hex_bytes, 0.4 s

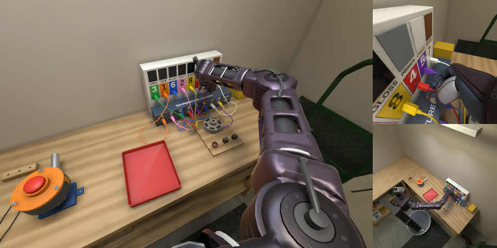R 86 423 665, -39 81 44, 89 20 41, 8, tips 13 24 104, 13 54 105, 5 37 62, -9 34 55, -18 33 49. Base. Head -37 46. Camera 552, 1 71 70, 100 -1 0

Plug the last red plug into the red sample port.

8037F5804800800800FFF80482F8048057C4802800800800800800800800800800800800800800800
